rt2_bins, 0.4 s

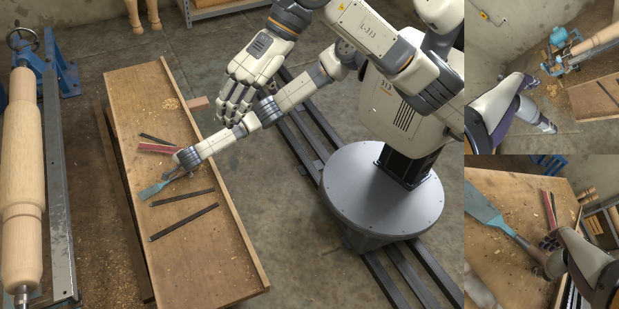R 592 -483 15, -20 -2 -98, 4 -100 1, 49, tips 14 14 124, 20 78 125, 4 79 125, -12 80 122, -27 82 109. L 623 -28 705, 0 0 -100, -100 0 0, 96, tips 15 12 123, 21 -106 124, 4 -106 125, -13 -107 122, -28 -104 102. Base. Camera 933 390 1159, -35 -55 -76, -82 57 -4

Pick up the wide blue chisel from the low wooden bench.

0 128 132 138 128 128 128 145 129 132 128 128 124 128 128 125 128 128 124 128 128 125 128 128 128 128 128 128 128 0 128 128 128 128 128 128 128 128 128 128 128 128 128 128 128 128 128 128
